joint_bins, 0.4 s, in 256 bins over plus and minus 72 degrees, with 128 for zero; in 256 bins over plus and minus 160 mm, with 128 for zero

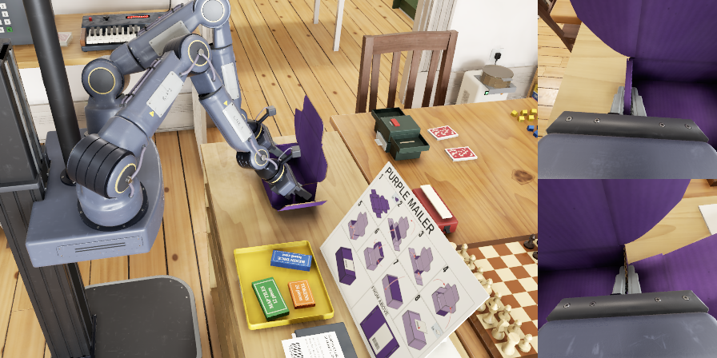R joints -52 84 -43 100 6 -21 37, 575 -24 790, 71 2 -70, 3 -100 0, 2. L joints -8 60 -11 112 21 -39 -24, 550 176 796, 70 6 -71, 3 -100 -6, 11. Torso joints 537. Base. Camera 189 -1142 1764, 19 76 -62, 98 -21 3

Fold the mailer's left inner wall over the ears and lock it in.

128 128 128 128 128 128 128 1 126 131 126 127 131 126 126 30 128 128 128 128
